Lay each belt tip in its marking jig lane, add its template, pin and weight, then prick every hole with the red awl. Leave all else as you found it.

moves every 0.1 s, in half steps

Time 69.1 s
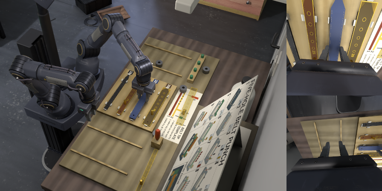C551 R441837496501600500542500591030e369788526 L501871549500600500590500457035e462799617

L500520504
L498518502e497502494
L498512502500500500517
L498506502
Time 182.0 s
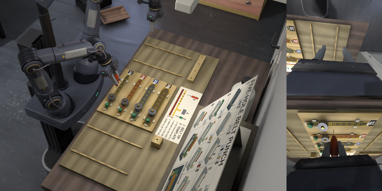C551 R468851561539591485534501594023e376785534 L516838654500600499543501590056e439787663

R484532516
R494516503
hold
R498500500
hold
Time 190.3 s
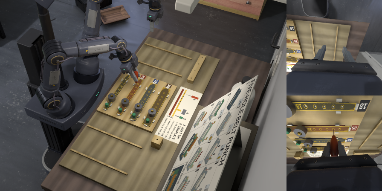C551 R493856572539591486534500594023e400787548 L516839654500600499543501590056e439788663

R496514500
R496498500
R496488496
R490482483
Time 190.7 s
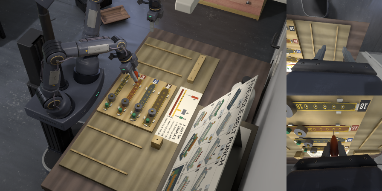C551 R493855571539591486534500594023e400787548 L516839654500600499543501590056e439788663

R483484470
R481494470
R486502478
R493508489
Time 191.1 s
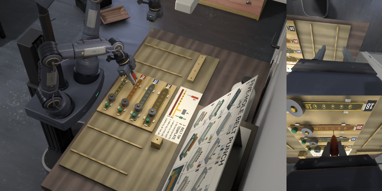C551 R490854566539591486534500594023e396786544 L516838654500600499543501590056e439788663

R496512496
R498516500
R498514500
R496500500
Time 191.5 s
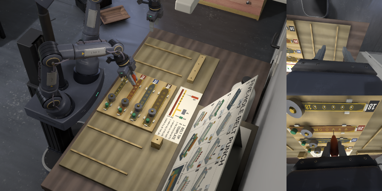C551 R490856566540591486534500594023e396786544 L516838654500600499543501590056e439787663

R496488498
R490482483
R483484470
R481494470
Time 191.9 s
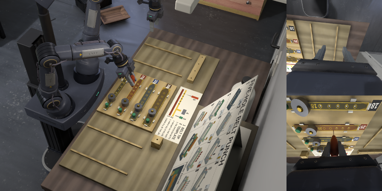C551 R488854562539591486534500594023e394786542 L516838654500600499543501590056e439788663

R486502478
R493508489
R496512498
R498516500
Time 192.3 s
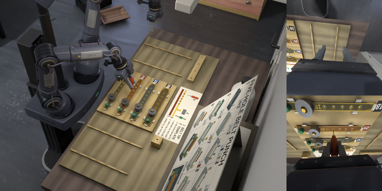C551 R487856560539591486534500594023e392786541 L516838654500600499543501590056e439788663

R498514500
R496500500
R496488498
R490482483
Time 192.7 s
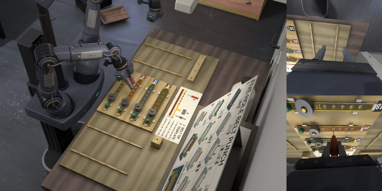C551 R487855559539591486534500594023e392786541 L516839654500600499543501590056e439788663

R483484470
R481494470
R486502480
R493508491
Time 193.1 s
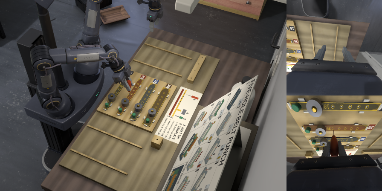C551 R484854554539591486534500594023e388785538 L516838654500600499543501590056e439788663

R496512498
R498516500
R498514500
R496500498
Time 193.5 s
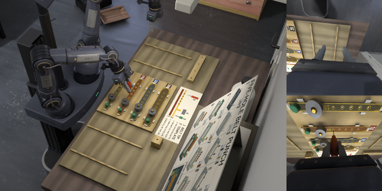C551 R484856554540591486534500594023e389785538 L516838654500600499543501590056e439787663

R498488498
R504482496
R513482493
R532490483
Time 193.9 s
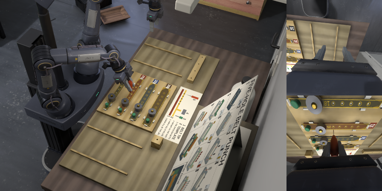C551 R486854553539591486534500594023e390786538 L516838654500600499543501590056e439788663

R549494475
R557500470
R555498472
R540498478
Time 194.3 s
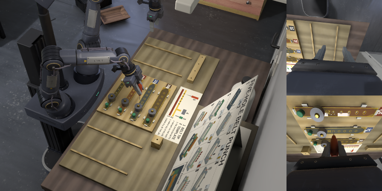C551 R499853547539591486534500594023e399787539 L516839654500600499543501590056e439788663

R524498486
hold
R500498498
hold
hold
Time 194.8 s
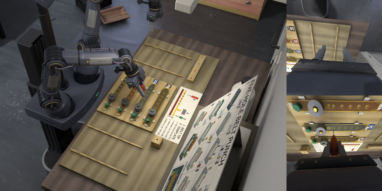C551 R502853546539591486534500594023e402788540 L516838654500600499543501590056e439788663

hold
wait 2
R498508500
R498518498
R498522498
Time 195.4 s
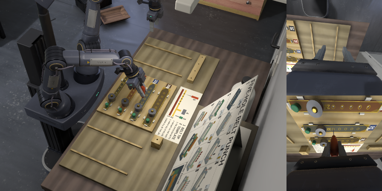C551 R502855546539591486534500594023e403788540 L516838654500600499543501590056e439788663

R496516498
R496498500
R498488502
R506482517
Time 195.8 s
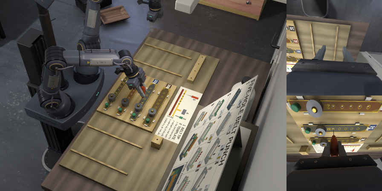C551 R502855546539591486534500594023e403788540 L516839654500600499543501590056e439788663

R511486529
R511494529
R506502519
R501506508
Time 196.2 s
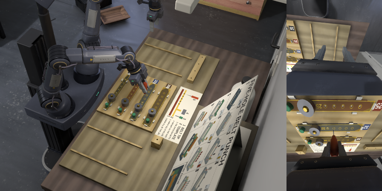C551 R504854551539591486534500594023e406789542 L516839654500600499543501590056e439788663

R498510504
R496516500
R498514500
R496498498
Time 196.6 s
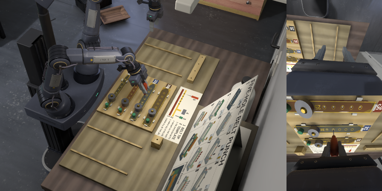C551 R505856552540591486534500594023e406789543 L516838654500600499543501590056e439787663

R498486502
R507482515
R511484529
R511494529
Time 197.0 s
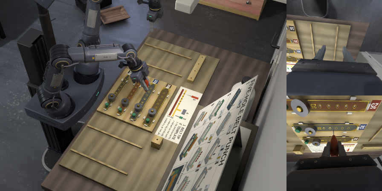C551 R506854555539591486534500594023e408789544 L516838654500600499543501590056e439788663

R506502519
R501508508
R498510502
R498514500
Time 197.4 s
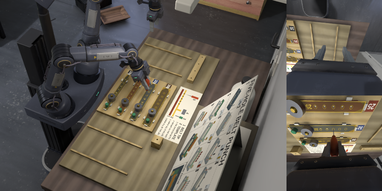C551 R507855558539591486534500594023e409790546 L516838654500600499543501590056e439788663

R496514498
R496498498
R498486500
R507482515
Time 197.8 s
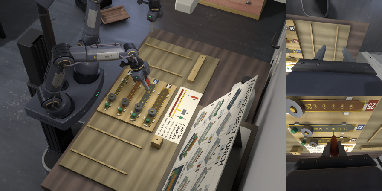C551 R508855558539591486534500594023e409790546 L516839654500600499543501590056e439788663

R511486529
R509494529
R506500519
R501508508
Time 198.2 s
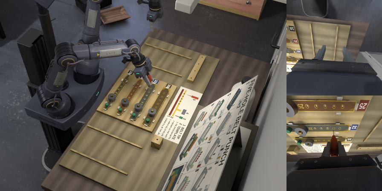C551 R510854563539591486534500594023e412791549 L516839654500600499543501590056e439788663

R498512502
R496514498
R496514498
R496498498
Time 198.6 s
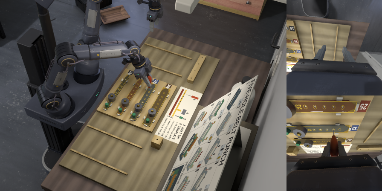C551 R510856563540591486534500594023e413791549 L516838654500600499543501590056e439787663

R498486502
R507480515
R511486529
R511496529
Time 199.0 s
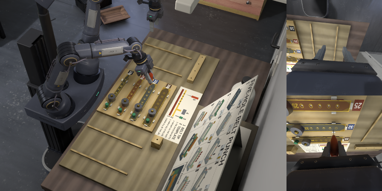C551 R512854568539591486534500594023e414792551 L516838654500600499543501590056e439788663

R506502519
R501506506
R498510502
R496514500
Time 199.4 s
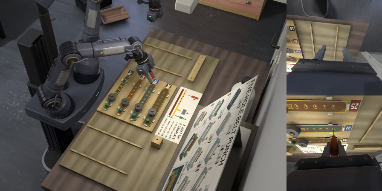C551 R513856569539591486534500594023e416793553 L516838654500600499543501590056e439788663

R496514498
R498498498
R498486498
R503476494
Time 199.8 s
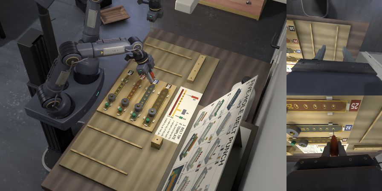C551 R513855569539591486534500594023e416793553 L516839654500600499543501590056e439788663

R509474491
R528480485
R545488476
R559496470
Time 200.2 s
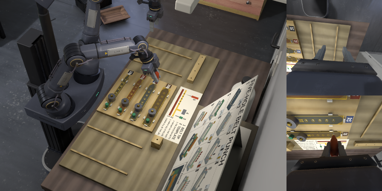C551 R521851565539591486534500594023e421795553 L516838654500600499543501590056e439788663

R562500466
R547506475
R526510487
R507506495
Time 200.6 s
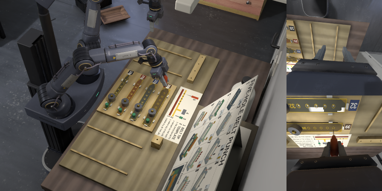C551 R531853561539591486534500594023e430802553 L516839654500600499543501590056e438788663

R498502498
hold
hold
hold
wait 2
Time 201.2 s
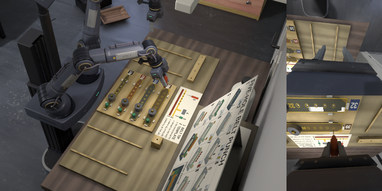C551 R530853561539591486534500594023e430802553 L516839654500600499543501590056e438788663

R498508500
R498518500
R498522498
R496514498
